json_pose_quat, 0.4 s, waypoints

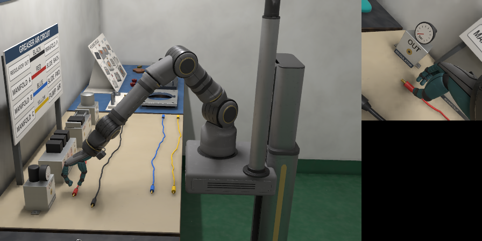R 535 223 856, 1 7 -100, 100 2 2, 16, tips 13 26 104, 20 54 105, 5 55 104. Base. Camera 192 1479 1558, 0 -94 -35, -100 -1 3
{"arm": {"position": [0.535, 0.223, 0.856], "rotation": [0.018, -0.701, -0.712, -0.029], "gripper": 0.016, "thumb": [0.013, 0.026, 0.104], "index": [0.020, 0.054, 0.105], "middle": [0.005, 0.055, 0.104]}, "base": [0.000, 0.000, 0.000]}

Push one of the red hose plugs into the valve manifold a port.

{"arm": {"position": [0.535, 0.223, 0.830], "rotation": [0.017, -0.701, -0.712, -0.029], "gripper": 0.020, "thumb": [0.012, 0.022, 0.105], "index": [0.020, 0.056, 0.105], "middle": [0.005, 0.056, 0.104]}}
